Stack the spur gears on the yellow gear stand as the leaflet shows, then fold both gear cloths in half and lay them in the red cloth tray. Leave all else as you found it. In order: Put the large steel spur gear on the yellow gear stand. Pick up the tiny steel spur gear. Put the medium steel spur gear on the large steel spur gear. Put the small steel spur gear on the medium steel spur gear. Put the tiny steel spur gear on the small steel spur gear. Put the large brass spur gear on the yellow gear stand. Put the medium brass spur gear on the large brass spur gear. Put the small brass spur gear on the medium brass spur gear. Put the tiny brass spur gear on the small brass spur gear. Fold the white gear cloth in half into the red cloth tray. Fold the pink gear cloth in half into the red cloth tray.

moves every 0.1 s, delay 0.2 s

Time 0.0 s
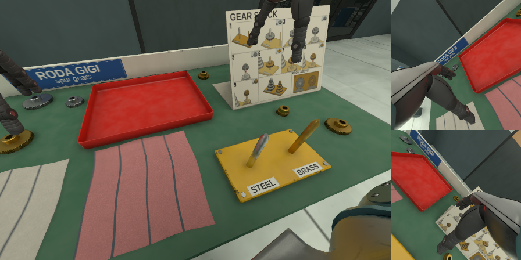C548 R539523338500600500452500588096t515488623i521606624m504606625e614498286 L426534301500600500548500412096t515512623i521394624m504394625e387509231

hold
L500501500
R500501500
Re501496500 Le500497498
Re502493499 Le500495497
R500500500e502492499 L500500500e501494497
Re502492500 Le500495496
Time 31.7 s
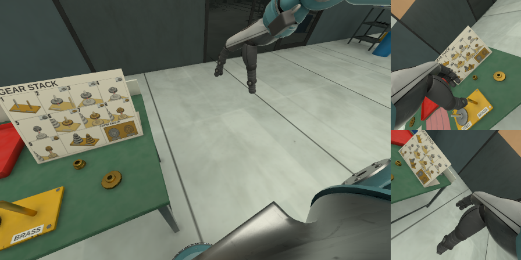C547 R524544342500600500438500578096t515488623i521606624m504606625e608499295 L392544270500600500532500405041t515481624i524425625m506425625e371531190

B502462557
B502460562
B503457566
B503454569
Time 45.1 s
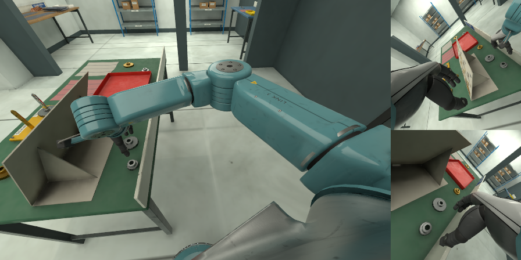C548 R440595327500600500474500597073t515501624i524588626m506592625e517540327 L392545270500600500532500405041t515481624i524425625m506425625e373531189

R497529493t500512500i500495500m500489500
R498516496t500503500i500496500m500495500
Rt500503500m500496500
Rt500499500i500499500m500499500
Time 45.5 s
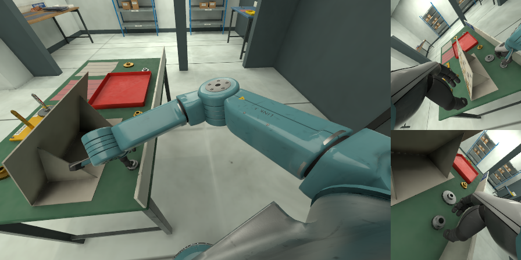C548 R439610323500600500476500597046t515516624i524577626m506577625e513549324 L392545270500600500532500405041t515481624i524425625m506425625e373531189

Rt500508499i500496499m500495499
R499502501t500502500i500499500m500499500
R494512504t500506499i500497499m500497499
R490522506t500499500i500501500m500501500
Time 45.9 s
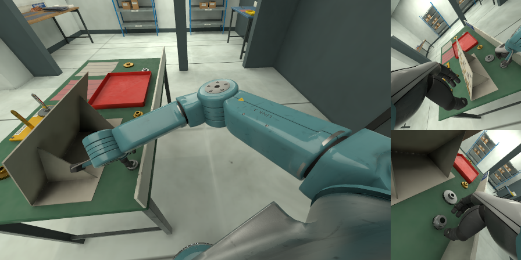C548 R438611323500600500476500597039t515519624i524574625m506574625e513550324 L392545270500600500532500405041t515481624i524425625m506425625e373531189

R492526505
R497523502
R500514500
hold
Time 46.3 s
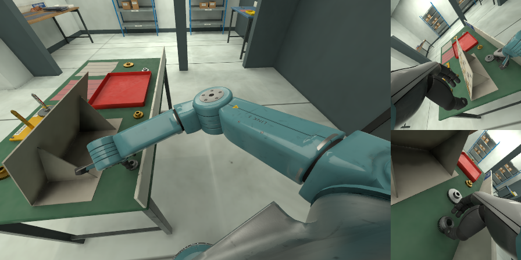C548 R435620325500600500476500597039t515520624i524574625m506574625e511554321 L392545270500600500532500405041t515481624i524425625m506425625e373531189

R500500500500501500500
Rt500502500i500498500m500498500
Rt500508500i500492500m500492500
Rt500511500i500489500m500489500
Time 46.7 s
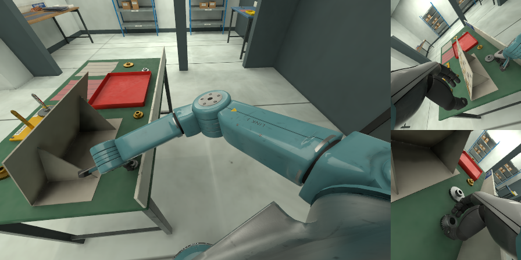C548 R435622325500600500476500597040t515519624i524574625m506574625e510556320 L392545270500600500532500405041t515481624i524425625m506425625e373531189

Rt500499500i500489500m500489500
Rt500505499i499500500m500498499
R500501500t502521494i499496498m500493496
Rt503535488i498489495m499487493
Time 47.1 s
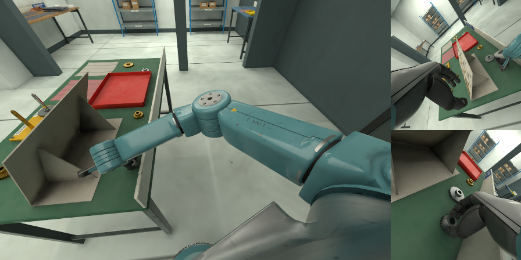C548 R435622325500600500477500597029t515521625i524564626m506567626e510556320 L392545270500600500532500405041t515481624i524425625m506425625e373531189

Rt504535487i498485494m499485493
Rt504533487i497478492m500485494
Ri497479493
hold
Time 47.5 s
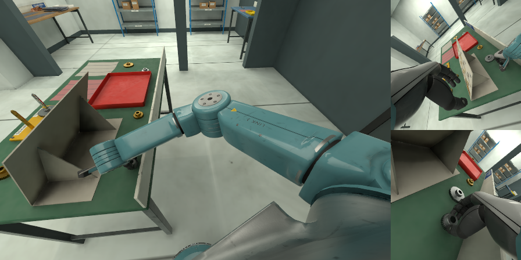C547 R435622325500600500477500597023t515527624i524567625m505564623e510556320 L392545270500600500532500405041t515481624i524425625m506425625e373531189

hold
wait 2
R499484500e501495503
R499466500e502486506
R500453500500498500500
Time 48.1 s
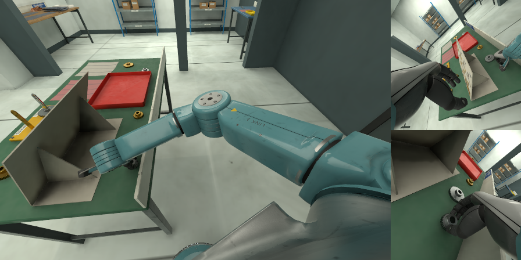C548 R435622325500600500477500597023t514527624i524566625m507564624e510556320 L392545270500600500532500405041t515481624i524425625m506425625e373531189

R501448499500496500500 L503500501
R505447501500495500500 L516503505500499500500
R513450503500494499500 L531506510500497500500
R526458506500494499500 L543508514500496500500
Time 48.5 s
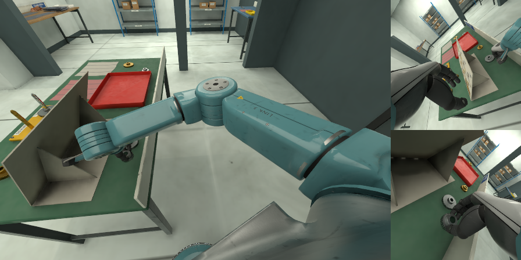C548 R435607325500600500475500597023t514527624i524566625m507564624e512547324 L393544270500600500532500405041t515481624i524425625m506425625e373531189

R537466508500494500500 L548509516500496500500
R544472509500494500500 L550509517500497500500
R546474509499494500500 L551510517500496500500e508489558
R547475509499495499500 L549512519500496500500e515483557
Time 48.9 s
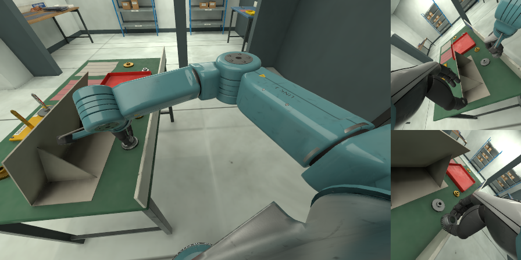C548 R446585327500600501466499594023t514527624i524566625m507564624e523536330 L409548276500600500537500407041t515481624i524425625m506425625e372529205

R547476509500495499500 L545515523500496500500e518476549
R547476509500494500500 L534522530500495499500e519483542
R547476509499494500500t506534486 L522528535500495499500e517499537
R547476510499495499500 L508533538500496500500
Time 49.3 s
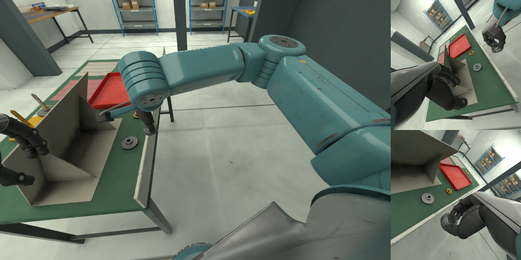C548 R463576330500600500459500591023t514527624i524566625m507564624e545530336 L428552283500600500541500409041t515481624i524425625m506425625e377522229

R546475510500495499500 L497535539500496500500
R546475509500494499500 L492536539501496500500
R547475509499494500500 L490536540501496500500
R547476509499495500500 L489536540501496500500
